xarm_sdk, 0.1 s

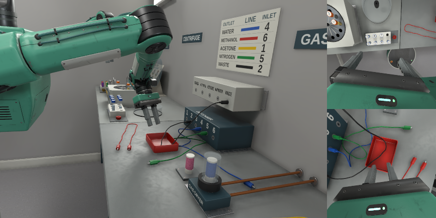R 550 -12 82, 22 -45 -87, -90 -43 0, 32. L 402 398 309, 10 -2 -99, -25 -97 0, 110. Base. Camera 316 -828 360, 31 92 -25, 95 -30 6
right.set_servo_cartesian([549.8, -12.1, 82.4, 180.0, -30.1, -64.3])
right.set_gripper_position(244)
left.set_servo_cartesian([402.0, 397.5, 309.0, -179.8, -5.9, -14.5])
left.set_gripper_position(850)
base.move(0.0, 0.0, 0.0)

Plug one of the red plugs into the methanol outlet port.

right.set_servo_cartesian([508.4, -33.1, 78.1, 179.4, -30.0, -79.0])
left.set_servo_cartesian([402.2, 397.3, 309.0, -179.8, -5.9, -14.5])
base.move(0.1, 0.0, 0.0)
